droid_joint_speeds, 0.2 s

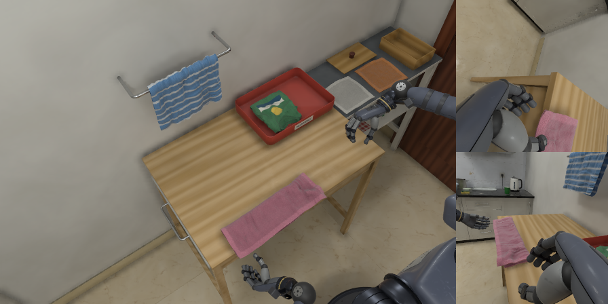R joints 85 51 -92 71 -29 69 133, 557 -201 993, -37 48 -79, 51 82 26, 35, tips 15 22 124, 21 72 125, 4 72 125, -13 72 122, -28 74 110. L joints -27 45 -13 132 156 65 20, 430 353 841, 99 -7 -12, 3 -71 71, 47, tips 15 -16 124, 21 -78 125, 4 -78 126, -13 -78 122, -27 -80 109. Torso joints 668. Base. Camera 48 549 2099, 53 -24 -81, -50 -86 -8

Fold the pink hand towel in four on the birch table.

[0.00, 0.00, 0.00, 0.00, 0.00, 0.00, 0.00, 0.63, 0.000, 0.000, 0.000, 0.000, 0.000, 0.000, 0.000, 0.000, 0.000, 0.000, 0.000, 0.000, 0.000, 0.000, 0.000, 0.15, -0.10, -0.12, -0.14, -0.05, -0.02, -0.04, 0.48, 0.000, 0.005, 0.000, 0.000, -0.005, 0.000, 0.000, -0.005, 0.000, 0.000, -0.005, 0.000, 0.000, -0.005, 0.000, 0.000, 0.000, 0.000, 0.00]
